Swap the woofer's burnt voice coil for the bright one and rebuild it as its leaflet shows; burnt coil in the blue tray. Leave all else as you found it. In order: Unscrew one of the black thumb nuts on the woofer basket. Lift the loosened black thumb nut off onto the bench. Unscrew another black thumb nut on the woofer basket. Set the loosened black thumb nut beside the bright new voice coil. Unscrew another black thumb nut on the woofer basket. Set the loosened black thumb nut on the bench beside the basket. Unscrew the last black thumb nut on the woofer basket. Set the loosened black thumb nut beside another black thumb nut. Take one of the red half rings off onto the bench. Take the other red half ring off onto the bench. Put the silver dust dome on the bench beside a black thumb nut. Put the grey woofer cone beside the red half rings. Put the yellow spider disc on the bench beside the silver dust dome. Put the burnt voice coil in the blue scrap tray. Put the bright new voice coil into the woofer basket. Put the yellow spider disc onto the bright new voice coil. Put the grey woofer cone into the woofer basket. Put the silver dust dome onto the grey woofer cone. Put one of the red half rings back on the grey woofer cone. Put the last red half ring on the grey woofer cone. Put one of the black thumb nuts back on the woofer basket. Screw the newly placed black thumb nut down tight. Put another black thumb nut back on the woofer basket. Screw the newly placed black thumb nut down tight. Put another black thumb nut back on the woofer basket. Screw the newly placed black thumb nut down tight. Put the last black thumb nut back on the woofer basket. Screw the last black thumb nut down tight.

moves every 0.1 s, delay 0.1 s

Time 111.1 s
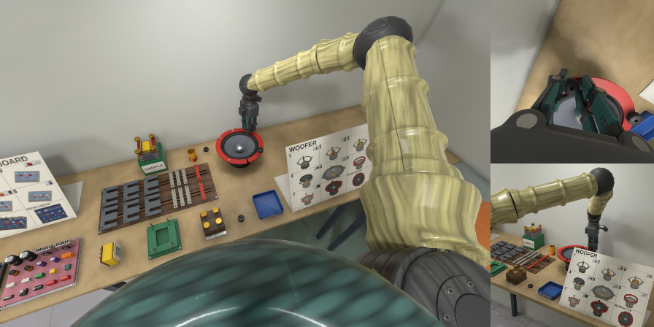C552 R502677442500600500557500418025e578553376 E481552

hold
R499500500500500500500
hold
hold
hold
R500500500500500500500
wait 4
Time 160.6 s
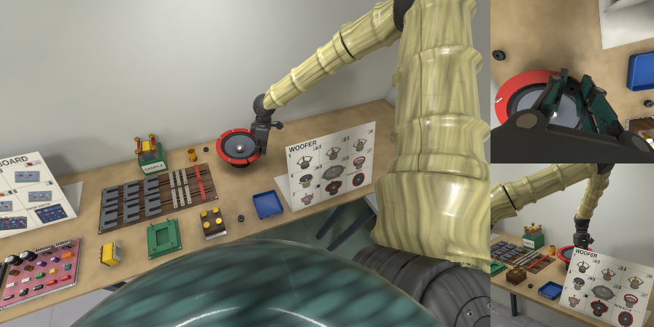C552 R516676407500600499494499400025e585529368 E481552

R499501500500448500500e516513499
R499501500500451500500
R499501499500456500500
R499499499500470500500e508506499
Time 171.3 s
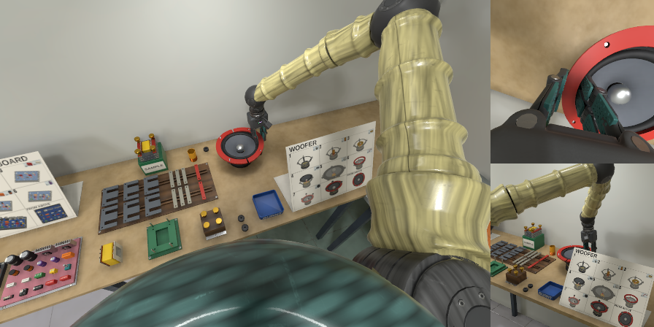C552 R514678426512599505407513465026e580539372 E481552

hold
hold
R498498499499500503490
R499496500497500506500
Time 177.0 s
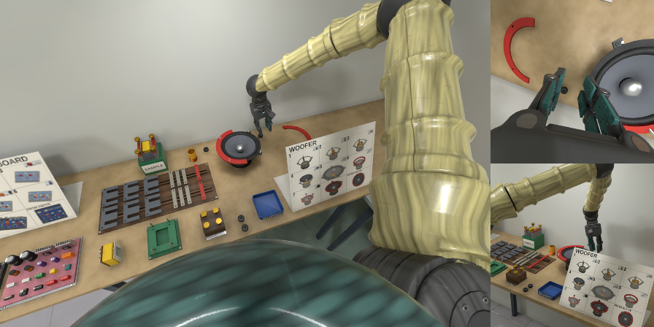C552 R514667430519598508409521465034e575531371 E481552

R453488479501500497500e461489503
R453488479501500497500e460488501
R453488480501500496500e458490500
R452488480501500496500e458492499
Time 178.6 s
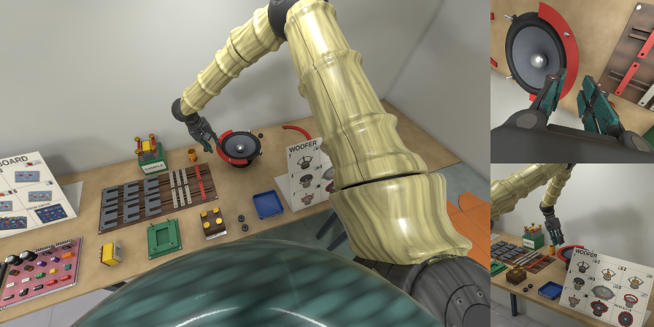C552 R462672406534593512413536467031e525534372 E481552

hold
R504507501
R508514503
R508516503
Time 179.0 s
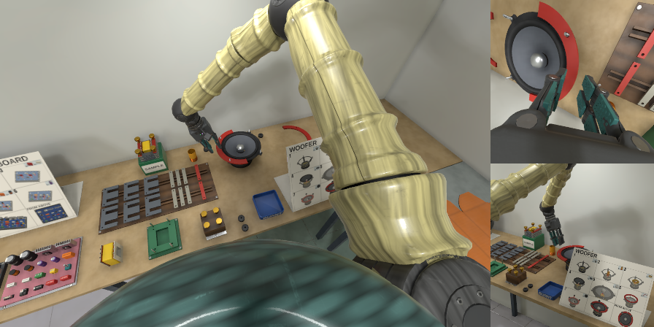C552 R463673407533593513413536467031e525535373 E481552

R507513502
R505510501e503508503
R504508501
R504505501
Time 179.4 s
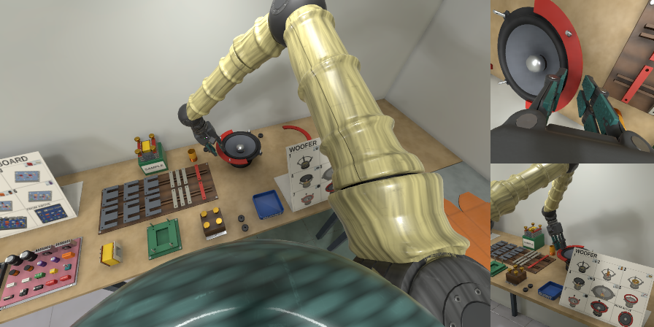C552 R466679408533593512413536467031e526538374 E481552

R504501501
R503499501500500502500
R503498501499500504500
R503498501498500506500
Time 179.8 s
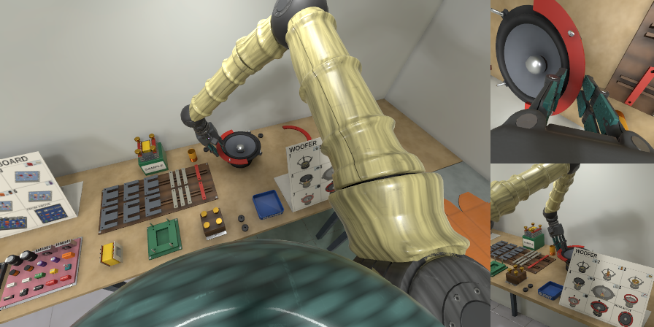C552 R468681408532594512412534467031e527539374 E481552

R503498501497500507500
R503498501497500508500
R503497501497500508500e528502503
R503498501497500508500
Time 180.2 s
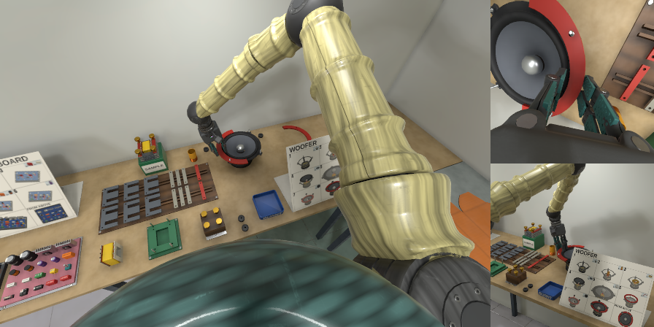C552 R468680408520598508409522465032e539539376 E481552

R503498501497500508500
hold
R502499500500500501491
hold
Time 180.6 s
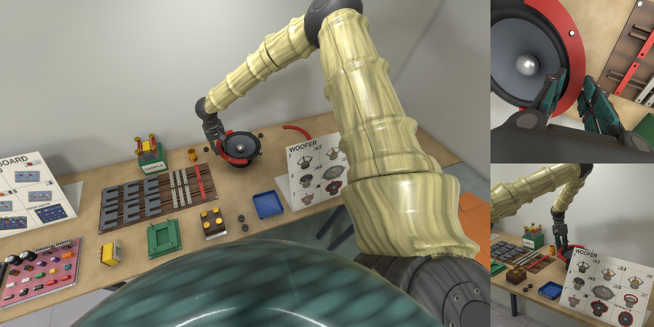C552 R468679409511599505407512465032e545540376 E481552

hold
hold
R502499501499500502500
R501498500497500506494
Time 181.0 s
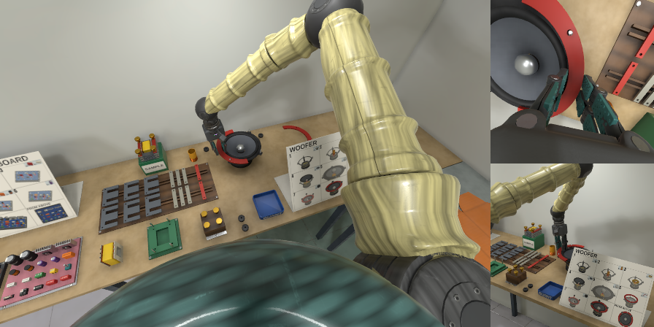C552 R468679408511599505407512465027e546540377 E481552

R500497500497500509500
R501498500496500510500e531512502
R501499500496500511500
R502499501496500512500
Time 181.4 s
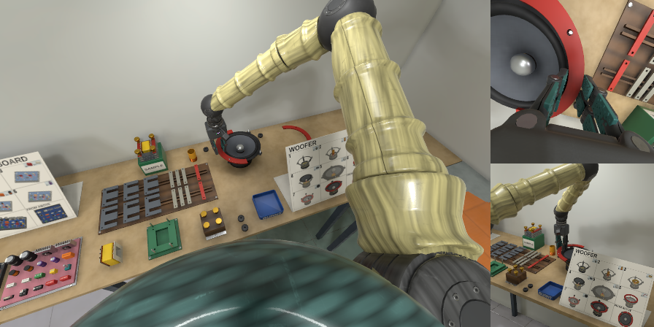C552 R468678409499600500407499464027e555543377 E481552

R502499501497500509500
R501499500498500504500
R500500500
hold
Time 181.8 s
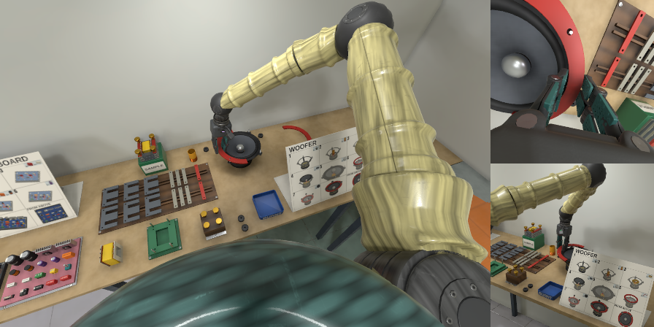C552 R468678409487599496407486465026e565547377 E481552

hold
hold
R499498499501500497490
R499497499502500494500
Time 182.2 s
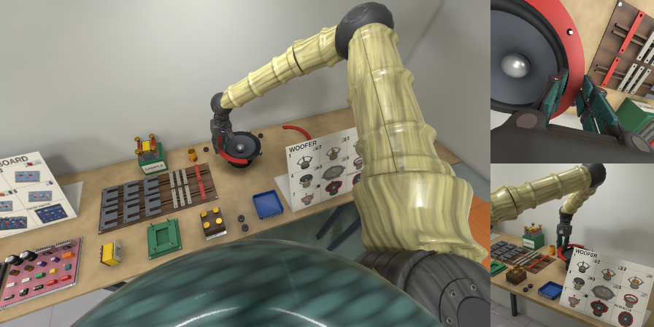C552 R468678409487599495407486465026e565547377 E481552

R498495499503500493500
R498493499503500493500
R499489500502500494500e489489498
R501487500501500496500
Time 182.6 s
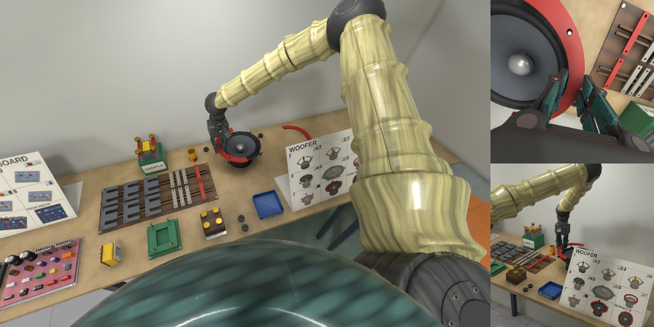C552 R468676408496600499407496464026e558542377 E481552

R503484501
R508480504
R521480510e523492496
R534483516e533494495
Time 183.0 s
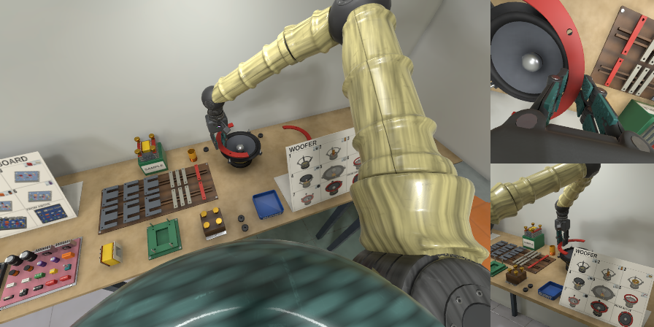C552 R470669409500600500407500464026e559537375 E481552

R543489521e536497494
R546495523e536501494
R546498523e535504494
R546498523e533504493
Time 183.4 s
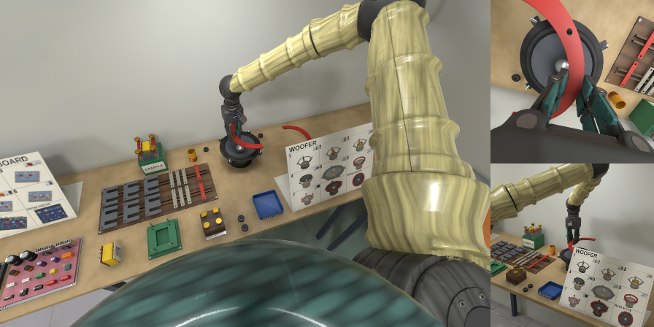C552 R487664418499600500407499464026e574536373 E481552

R547500523e531506493
R547500523e529506493
R547501523e528507493
R545503523e526509493
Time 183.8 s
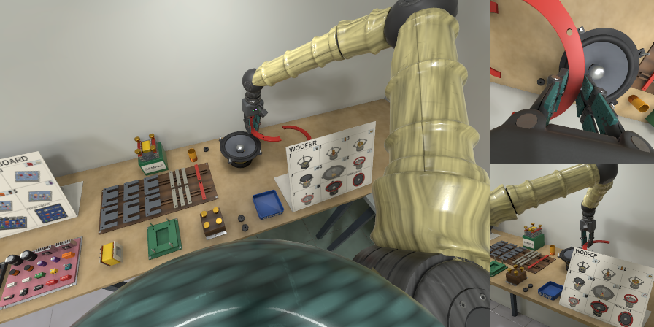C552 R508664429499600500407499464026e589538370 E481552

R543511522e521513495
R540520519e516517498
R531533515e508522502
R519542510e498525506
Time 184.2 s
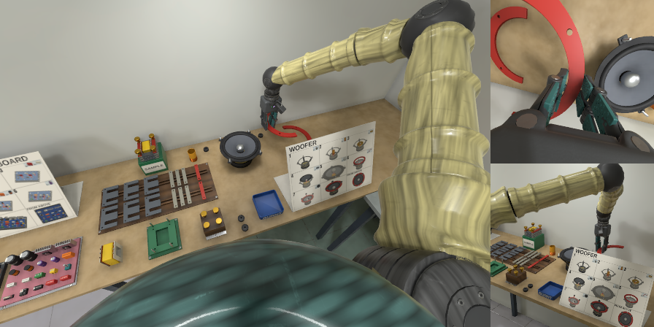C552 R527669439499600500407499464026e598545368 E481552

R508549504e490527509
R501551501e487530510
R499549499e486528509
R499544499e486526508
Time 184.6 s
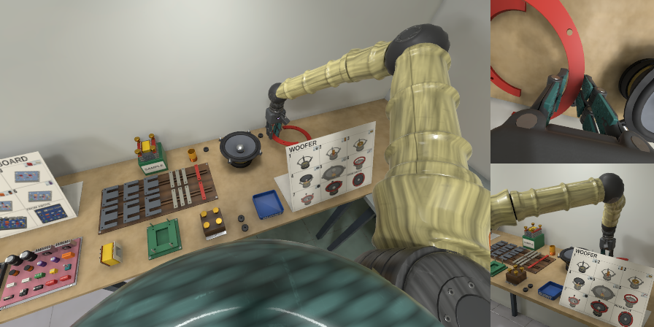C552 R533689441500600499407500464026e596557371 E481552

R499532499e491520505
R498520498e494513503
R498509499e495505502
R499504499e498503501
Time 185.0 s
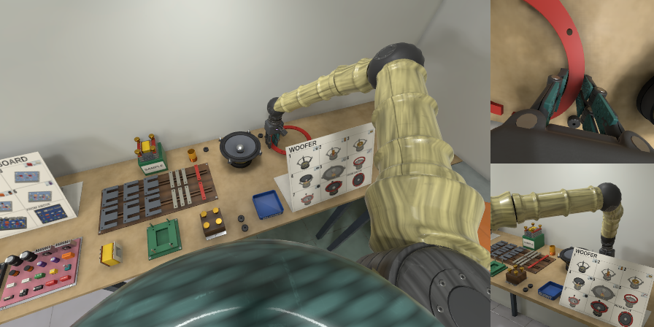C552 R532705441500600500407500464026e591566373 E481552

Re499502501
hold
hold
hold
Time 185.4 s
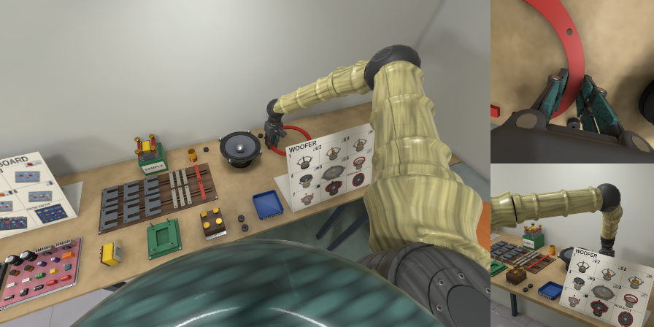C552 R532706441500600500407500464026e591567374 E481552

R499500499500500500514
hold
hold
hold
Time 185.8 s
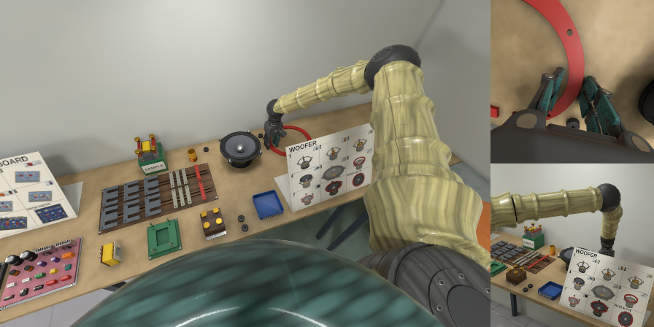C552 R532706441500600500407500464040e591567374 E481552

R500498500
R500490500
R500480500
R499468499e510481495
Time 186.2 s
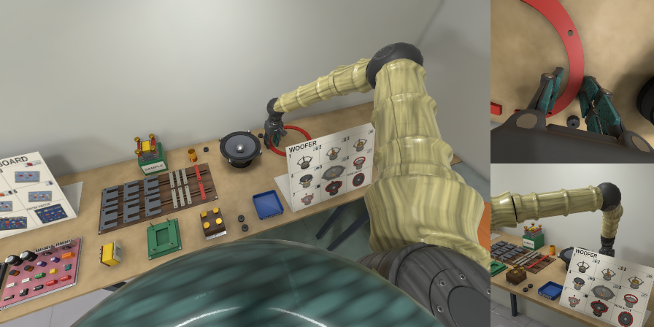C552 R532703441500600500407499464040e591566373 E481552

R499458499e513476493
R499452499e513473492
R499450499e512471491
R494452497e510473491
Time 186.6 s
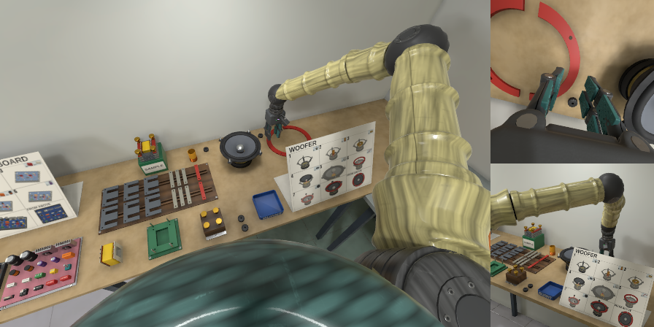C552 R532685441499600500407500464040e596555371 E481552

R486456492500500500503e505475493
R475466486e496478497
R465477481499500499506e487482501
R458489477e479487505
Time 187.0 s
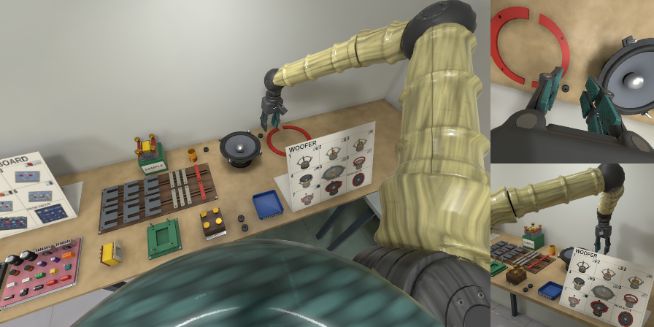C552 R524668437499600501407500464046e598544368 E481552

R456498476500500500500e475491507
R456502475e475494507
R458504475500500500505e474495507
R460506477e473499508
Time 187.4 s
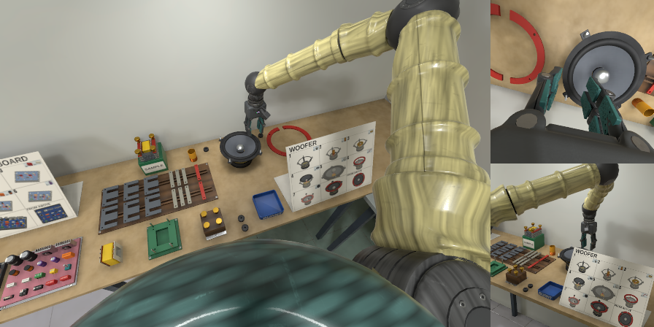C552 R506667426500600501407500464049e588539370 E481552

R463508479
R474509485
R485508491
R493505496
